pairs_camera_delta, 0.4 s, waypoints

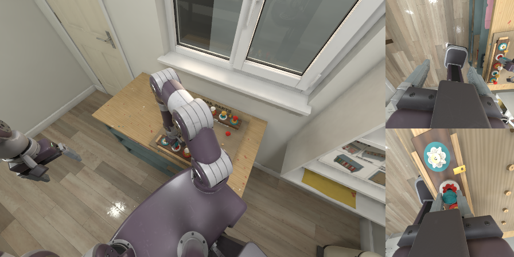R -107 98 906, 0 54 84, 61 -67 42, 34. L -452 133 500, 0 54 84, 73 -57 37, 94. Base. Head -43 57. Camera 905, 0 -54 -84

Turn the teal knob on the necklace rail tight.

R: position x=-2 y=+0 z=+0 rotation rx=+0.3 ry=+27.9 rz=+44.6 grip=-6 | L: position x=+0 y=+0 z=+0 | base forward=+0 left=+0 turn_left=+0.0
